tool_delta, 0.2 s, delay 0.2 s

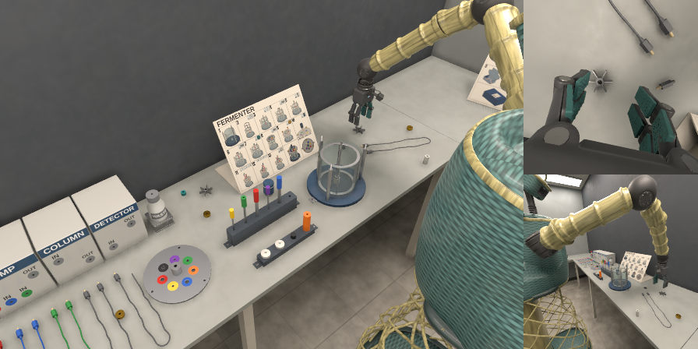R 403 1019 1458, 1 100 -1, -77 0 -63, 70. Base. Camera 1112, -2 68 73, 100 3 0

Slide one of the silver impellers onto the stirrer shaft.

R489480513500499500500 B500500500
